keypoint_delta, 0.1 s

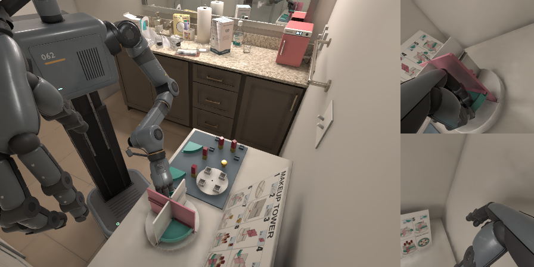R -141 191 153, 15 97 18, 24 14 -96, 96, tips 17 -13 122, 29 106 123, 6 107 125, -18 107 121. L -121 692 417, 7 99 -10, -39 12 91, 0, tips 17 -39 123, 24 -54 124, 6 -53 124, -14 -42 56. Camera 769, 2 68 74, 100 -3 0

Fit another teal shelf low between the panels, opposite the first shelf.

R500500499 L499500499t500500500i500499500m500499500r500500500
